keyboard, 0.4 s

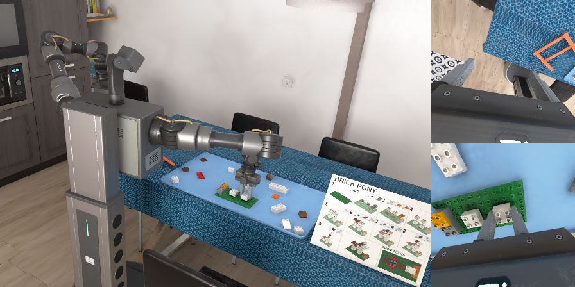R 209 985 1611, 0 100 0, 84 0 -55, 30. L -565 714 2063, 0 100 0, 91 0 -41, 110. Base. Camera 1025, 3 41 91, 100 -7 0

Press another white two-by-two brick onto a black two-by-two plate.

R> a1 r1 s1 x10
